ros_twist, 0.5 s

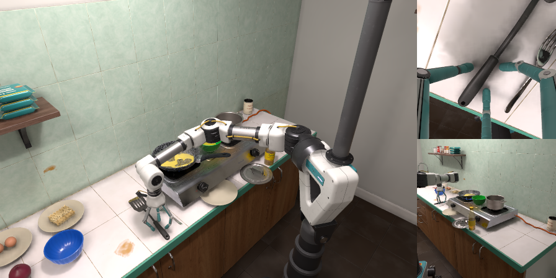R 635 -235 17, 0 1 -100, -86 -52 0, 51, tips 0 -32 200, 28 16 200, -27 16 200. Base. Camera 577 669 1040, -16 -83 -54, -98 20 -1

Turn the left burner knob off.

twist: {linear: {x: -0.001, y: -0.001, z: 0.107}, angular: {x: 0.00, y: 0.00, z: 0.00}}
gripper: {position: 0.057}
thumb: {thumb_x: 0.000, thumb_y: -0.006, thumb_z: 0.000}
index: {index_x: 0.005, index_y: 0.004, index_z: 0.000}
middle: {middle_x: -0.006, middle_y: 0.004, middle_z: 0.000}
cmd_vel: {linear: {x: 0.000, y: 0.000}, angular: {z: 0.000}}
